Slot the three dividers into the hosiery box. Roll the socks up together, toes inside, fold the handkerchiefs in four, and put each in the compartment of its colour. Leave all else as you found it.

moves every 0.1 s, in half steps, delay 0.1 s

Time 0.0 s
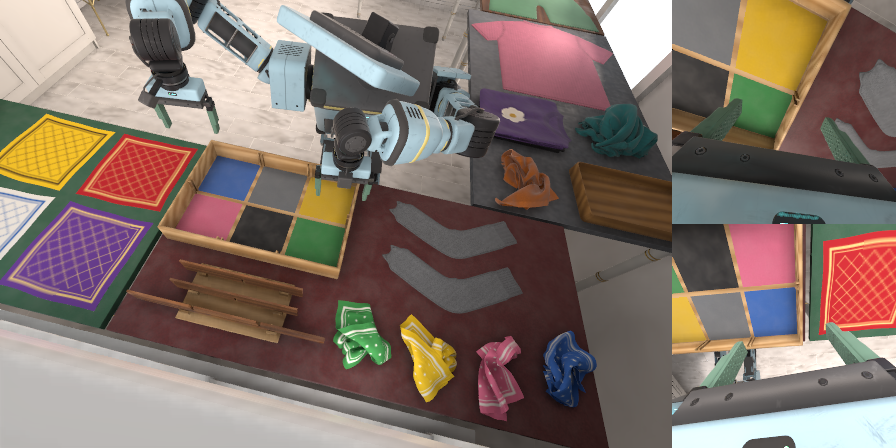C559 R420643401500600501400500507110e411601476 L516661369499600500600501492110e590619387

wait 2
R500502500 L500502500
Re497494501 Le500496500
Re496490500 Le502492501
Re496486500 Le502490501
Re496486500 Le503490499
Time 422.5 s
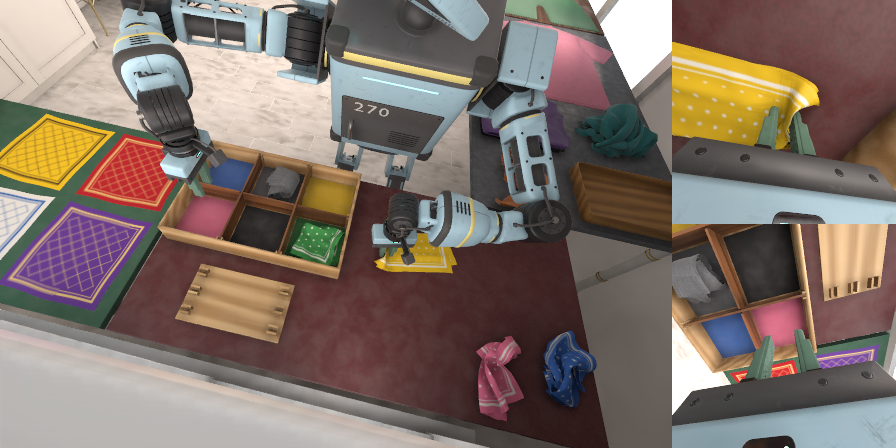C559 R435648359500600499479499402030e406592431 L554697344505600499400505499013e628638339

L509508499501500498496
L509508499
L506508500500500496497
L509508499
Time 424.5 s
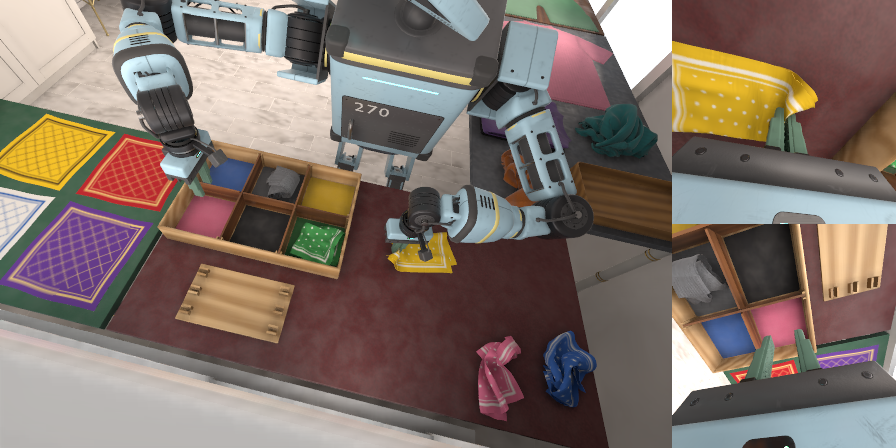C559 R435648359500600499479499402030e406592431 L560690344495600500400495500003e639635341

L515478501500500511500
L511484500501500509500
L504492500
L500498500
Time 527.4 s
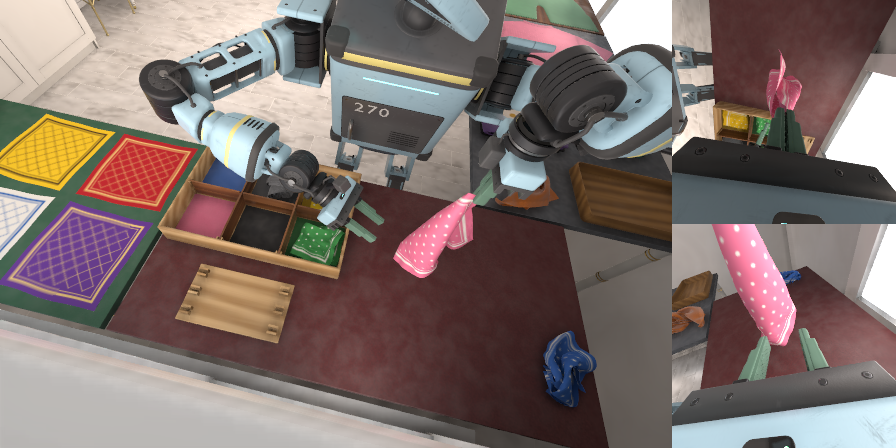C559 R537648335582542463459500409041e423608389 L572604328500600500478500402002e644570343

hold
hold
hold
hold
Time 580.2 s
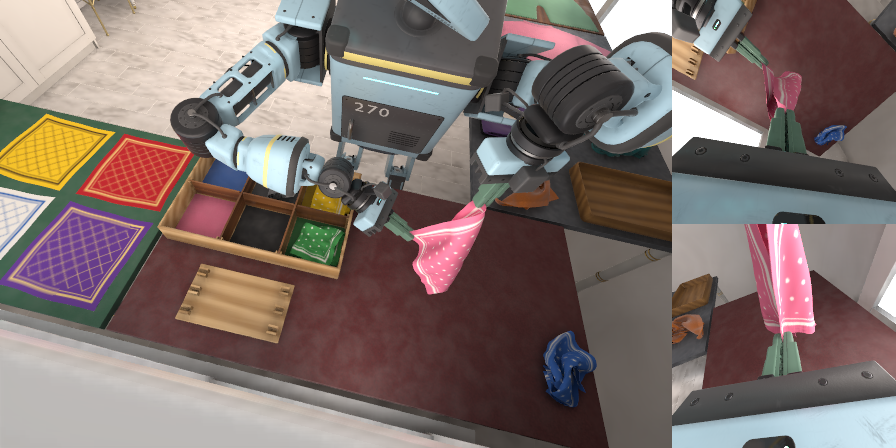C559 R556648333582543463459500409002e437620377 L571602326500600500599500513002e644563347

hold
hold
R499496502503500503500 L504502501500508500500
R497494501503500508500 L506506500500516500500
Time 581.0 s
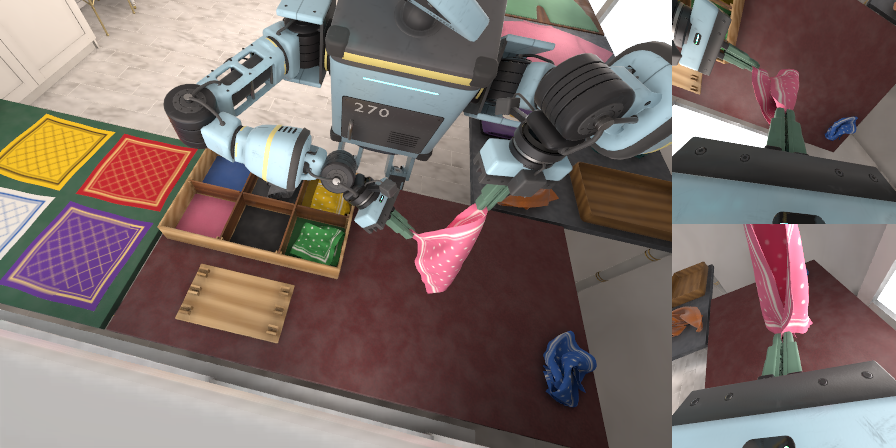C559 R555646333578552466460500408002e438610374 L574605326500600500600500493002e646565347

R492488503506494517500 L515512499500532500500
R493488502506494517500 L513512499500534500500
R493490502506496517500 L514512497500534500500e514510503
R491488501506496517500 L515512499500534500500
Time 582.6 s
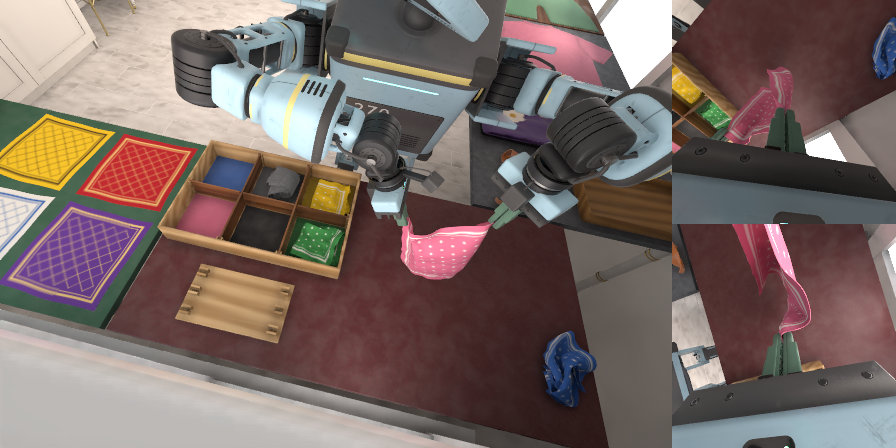C559 R547636334539591488472500404002e454578369 L587618325500600500542500409002e658579348

R492490503505496521500 L513520499500532500500
R495488502505496521500 L511520498500532500500
R495490502507496520500 L511522500500534500500e509512504
R495490502507496520500 L513522499500534500500e509508505
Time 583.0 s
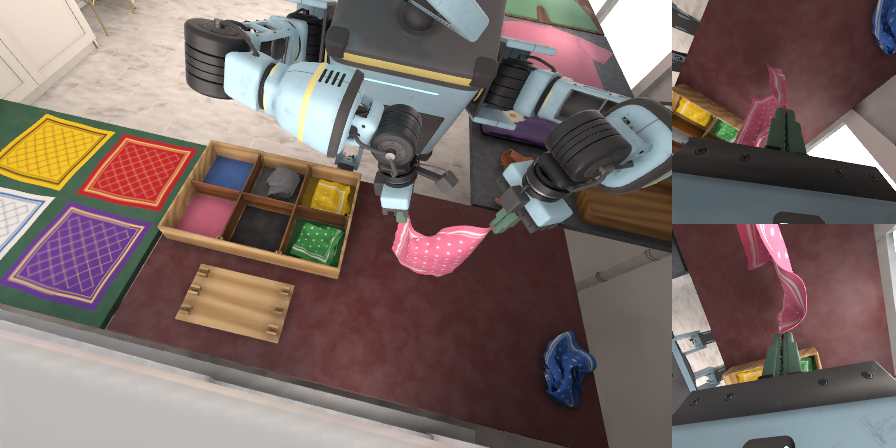C559 R546634335527596493474500403002e459574368 L589622324500600500522500402002e660582348

R493490502505498521500 L513520499500534500500
R493490502505496521500 L513522501500534500500
R493488502505496519500 L513520501500532500500
R493488502505496519500 L511520498498532499500
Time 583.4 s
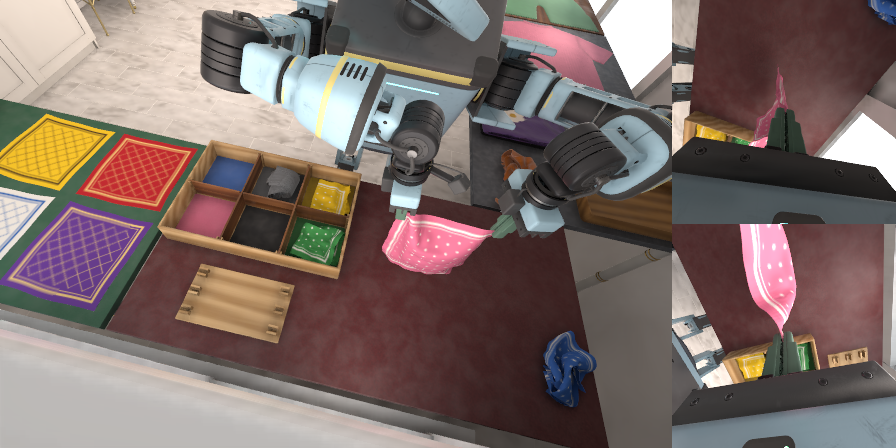C559 R544631335512599497476500403002e466571367 L592626324500600500496500400002e663585349

R495490502504498517500 L509516499498526499500
R497494501504498512500 L506510500500518500500
R498496499 L504506500500510500500
hold
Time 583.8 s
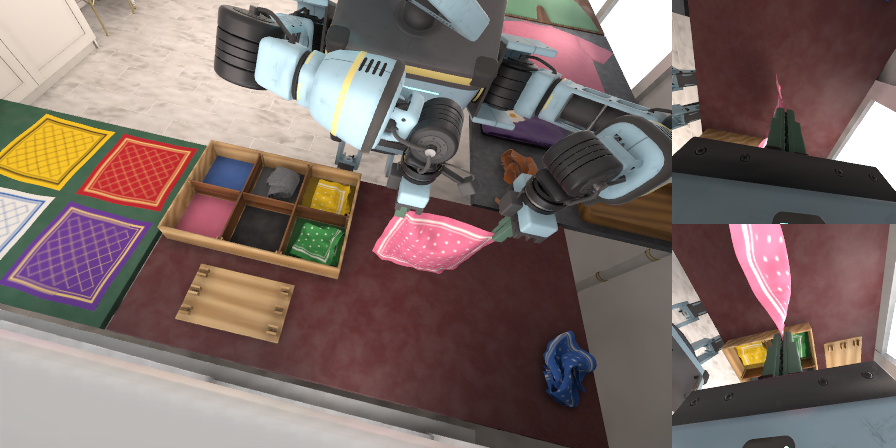C559 R543629335501600501478501403002e472568366 L594629324500600500479500402002e665588350

R500500500500500500500
hold
R500500500
hold
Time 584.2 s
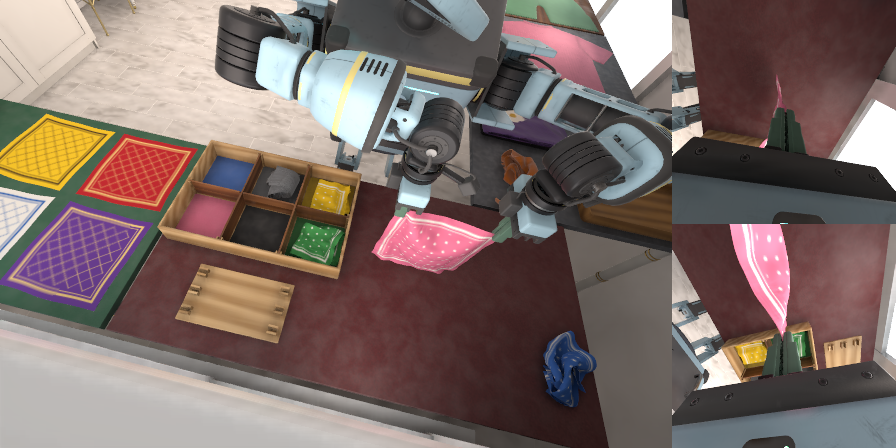C559 R543629335500600501478501403002e472568366 L594629324500600499478499402002e665588350

hold
hold
hold
hold
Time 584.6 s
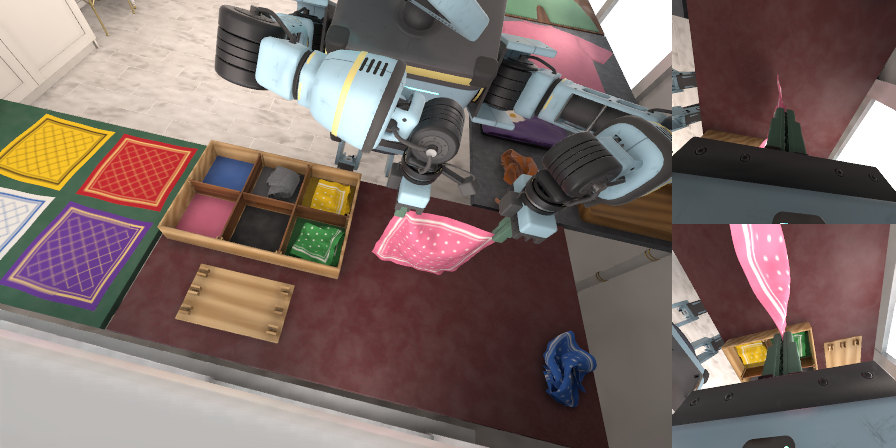C559 R543629335500600501478501403002e472568366 L594629324500600499478499402002e665588350

hold
hold
hold
hold
hold
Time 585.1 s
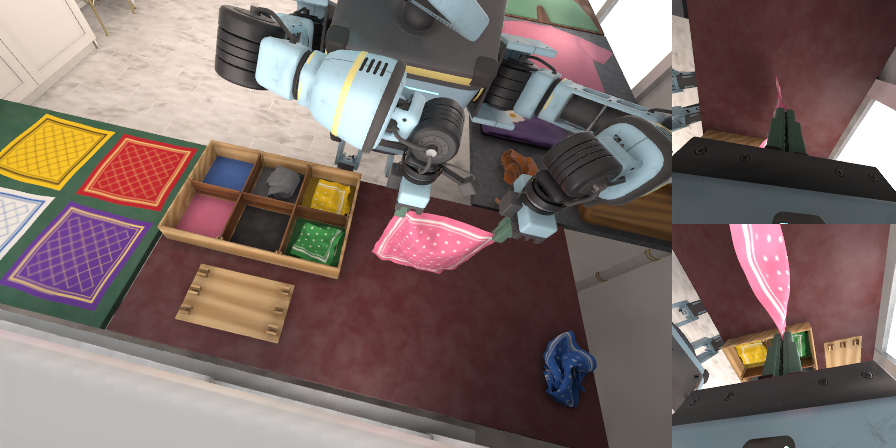C559 R543629335500600501478501403002e472568366 L594629324500600499478499402002e665588350

hold
hold
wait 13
R501506513 L502506511
R506512528e498490506 L506512528
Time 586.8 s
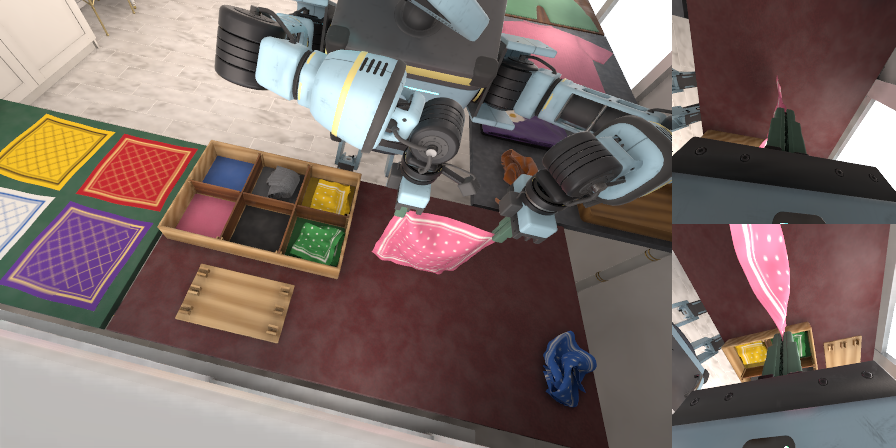C559 R543629335500600501478501403002e472568366 L594630324500600499478499402002e665588350

R509516544499498502500 L511520545503500499500
R512522554 L514526553
R509532544 L513534544e521508519
R505542526503500499500 L510542525503500499500
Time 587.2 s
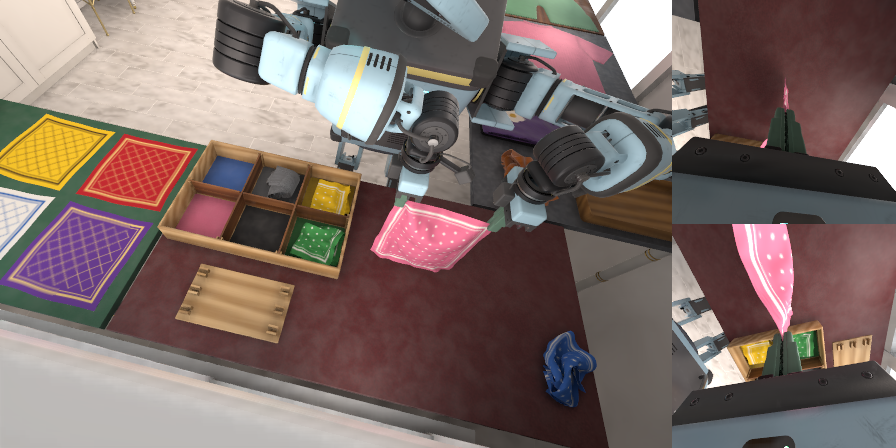C559 R545634345500600500478500402002e472566367 L596635334500600500478500402002e669590353

R499550497504500500500 L501550498504500500500
R494552472504500500500 L494554472507500498500
R491552458505500498500e502538484 L491554458
R489552455e501534485 L491552456503500499500
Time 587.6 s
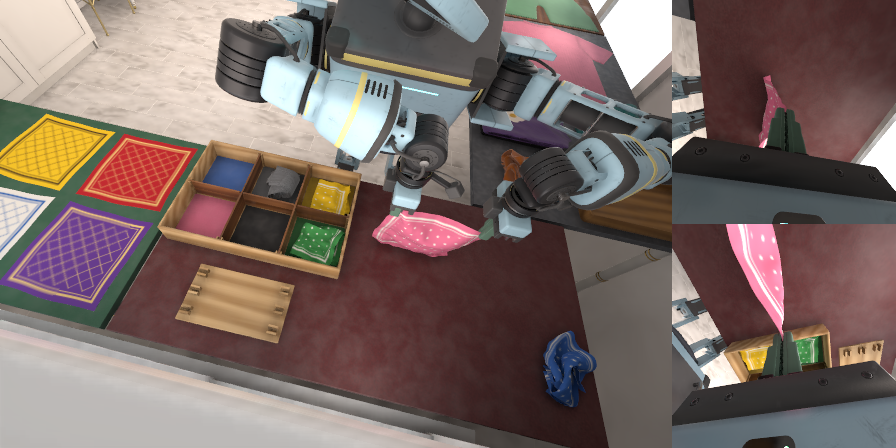C559 R544645343500600503478503402002e472572365 L596646332501600504479504402002e669593353

R487550454503500499500 L491550456503500499500
R489550457 L491550456
R489550455502500501500 L489550455502500501500
R490548453502500501500 L491550456
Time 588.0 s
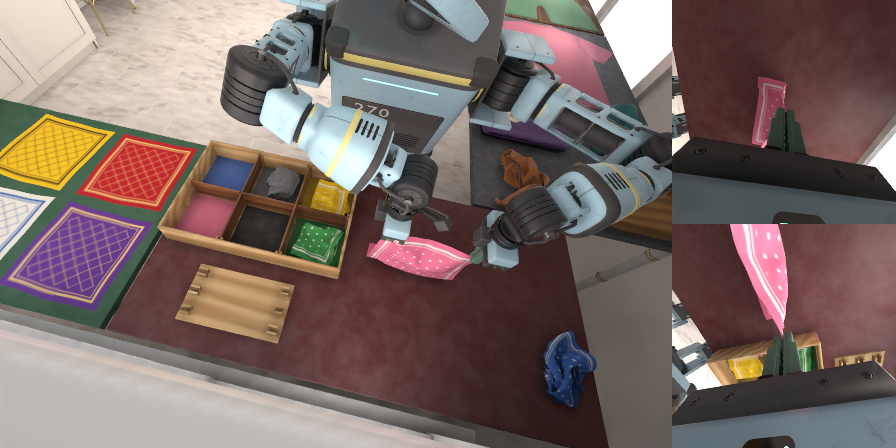C559 R542656333501600505478506403002e473581362 L594657322502600506479506403002e665598348

R489548455503500499500 L492548454501500498500
R487548454e514534492 L492548454e472512478
R488550453 L490548453
R490548453 L490548453
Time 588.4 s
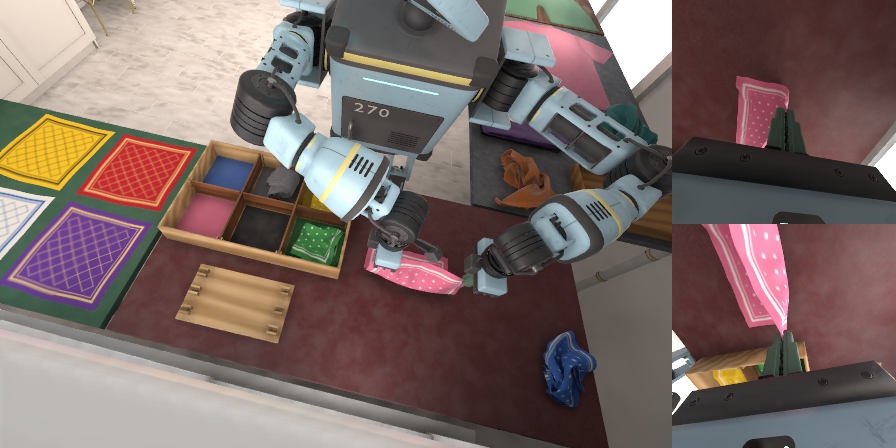C559 R540666323501600507478507403002e475589359 L592667312502600507479508403002e659602344

R489550455 L491550456
R488548453 L490548453
R486544452 L491544451
R487538450497500501500 L489538451497502501500
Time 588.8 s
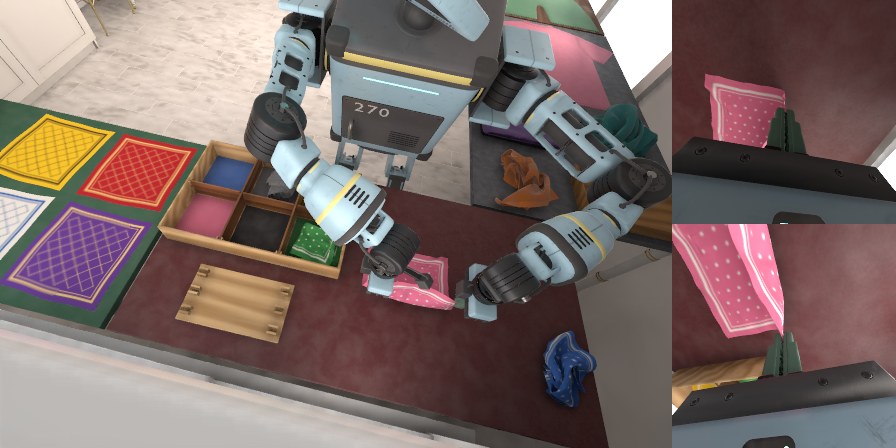C559 R537677313501600507478507403002e480599358 L590678301502600507479508403002e652607340

R489526455 L491524458
R493512467497500501500 L492512465497500501500
R496504481 L495502479
hold
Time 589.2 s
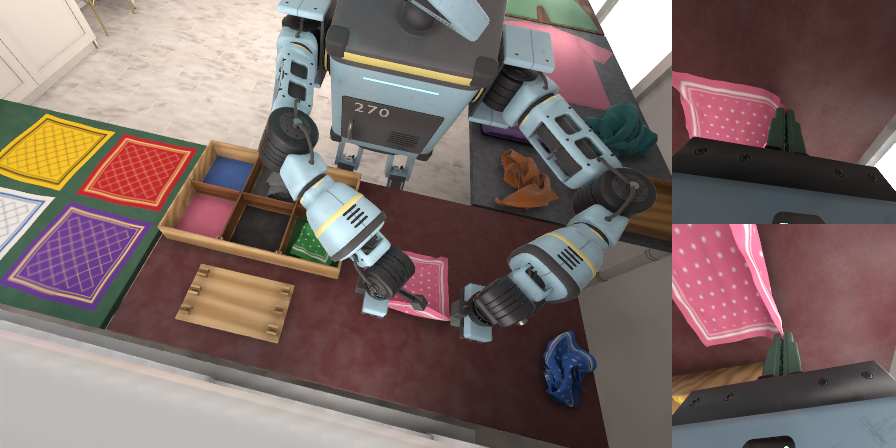C559 R536681304501600506478506403002e486606357 L588683293501600506478506403002e645610337

L500500500498500499500
hold
hold
hold
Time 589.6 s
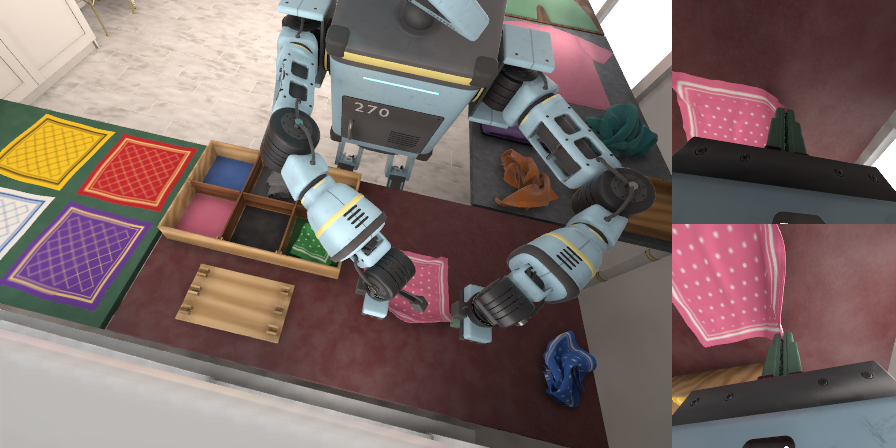C559 R536681304501600505478505403002e486606357 L588683293502600505478506403002e645610336

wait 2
R501496509497500501500e490484498 L501496509497500501500e509490504
R502492518496498500500e481476499 L503492520
R504488527494498500500 L505486532495498502500
R507486537493498502500 L506482539493498502500
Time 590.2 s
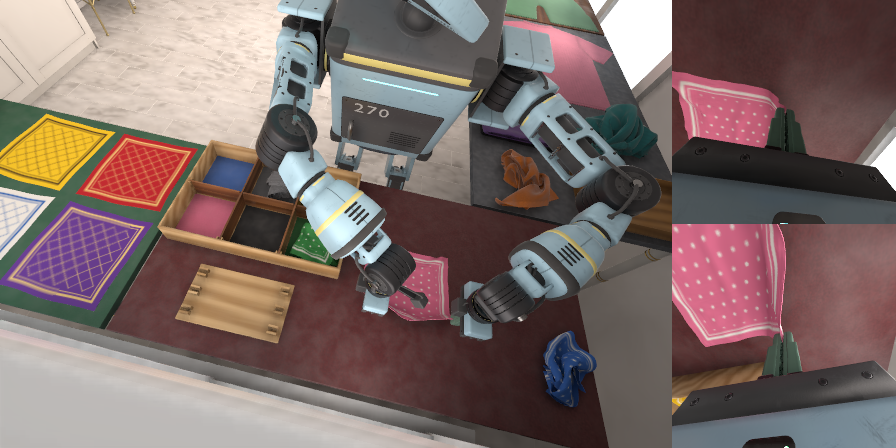C559 R536681306500600504479504402002e484603357 L588682295501600504478504402002e647609337

R508488541493498502500 L508482541493498502500
R508486541491498501500 L506484541492498503500
R506488541493498502500 L506484541492498503500
R506488539493498502500e487468506 L508484541493498502500
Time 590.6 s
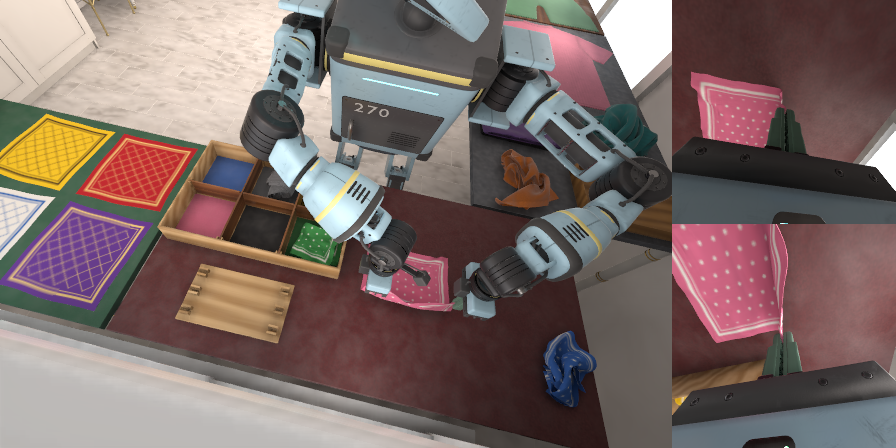C559 R537678315499600497480497402002e478597358 L589678303499600498480498402002e655607341

R508490541493498502500e492466505 L507486543493498502500
R508492541491498501500 L507490543493500502500
R507502543490498503500 L507500543490500503500
R506508541489498502500 L506506541489500502500
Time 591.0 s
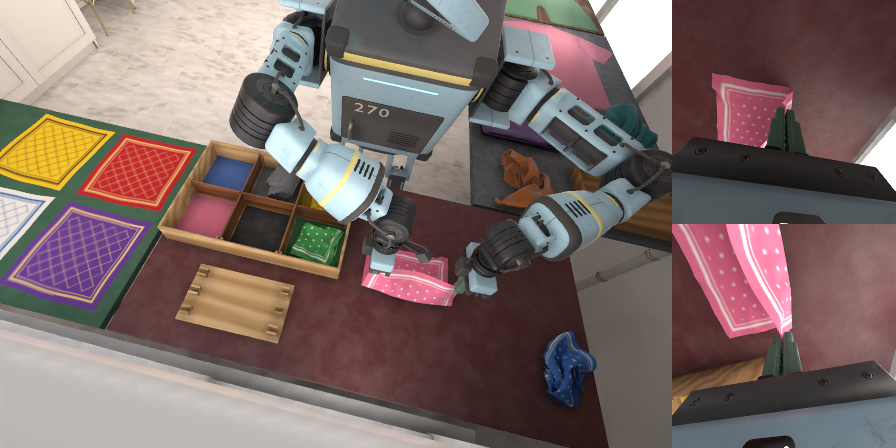C559 R538676324499600491481491402002e475590359 L591675313498600492481492402002e662606346

R508514541489500502500 L506514541489500502500
R508518541489500502500 L506518541489500502500e521502517
R509520538488500504500 L506522539489500502500
R505522536488500504500e524492499 L507524537488500504500
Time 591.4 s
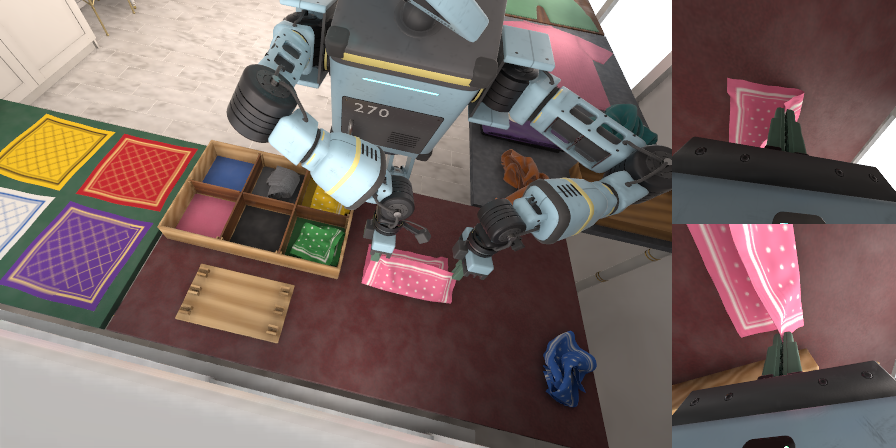C559 R540679333497598482482482403002e476587359 L592678322496598483482483403002e667607350

R506526534488500504500 L506526534488500504500
R507530533486500503500 L506530534488500504500
R505534532486500503500 L505532532486500503500
R506532530486500503500 L506532530486500503500
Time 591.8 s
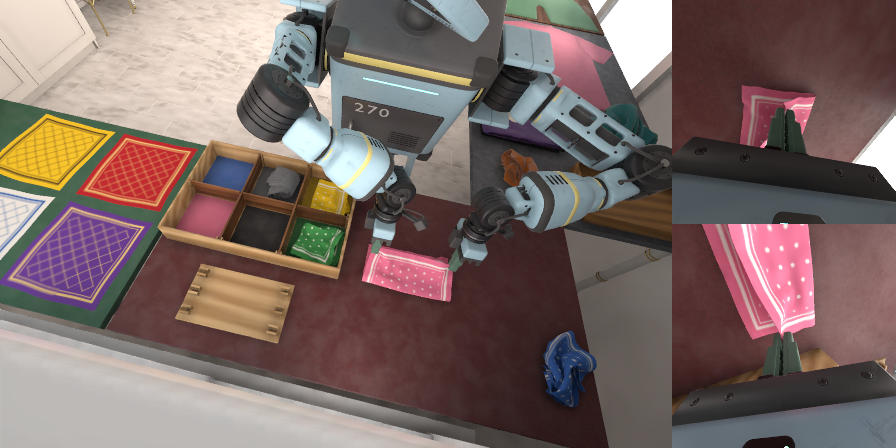C559 R541685341494596471482471406002e482588359 L594685330494596472483472406002e671611355

R506534528485500505500 L504534527486502503500
R504536523485500505500e528536494 L505534526484502502500
R504532519488500504500e513542494 L504530519486500503500
R502520511491500501500e503536497 L502522511490500503500
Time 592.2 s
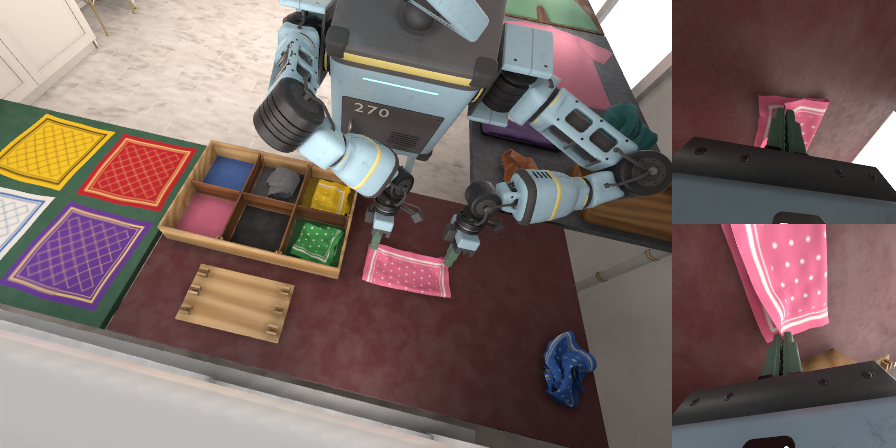C559 R542693347491592462484461410002e488595357 L595692336491592462483461410002e673617357

R500510504494500500500e503518499 L500510506
R499504502497500501500e503508499
hold
hold
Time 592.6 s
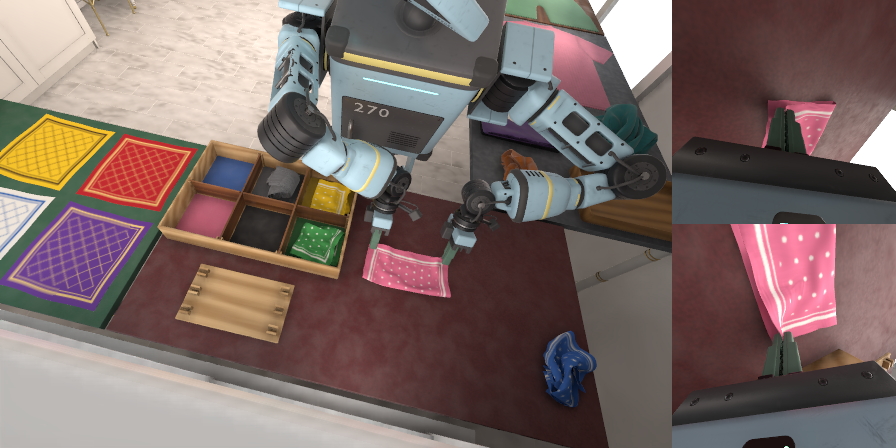C559 R542695348491590458484457411002e488598357 L595694337490591459484458411002e673618358

hold
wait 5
R499496504500500500518 L504496501500500500518
R499492508 L507492505501498498500
R498486512 L512486509508498497500
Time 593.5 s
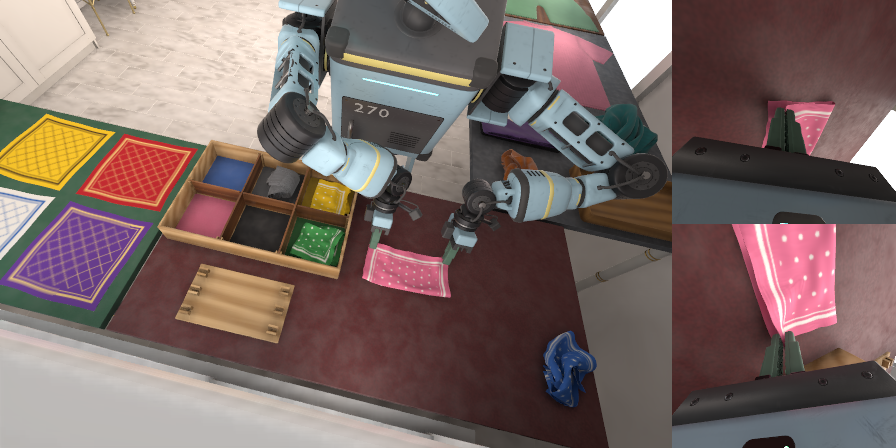C559 R542694349491590458484457411013e488597357 L596693337491591459484458411009e673618358

R495484513 L515482510517500496505
R495480513 L514480508519500496500
R496478511502500501503 L512480507514500497500
R496476505 L509478504511500498500
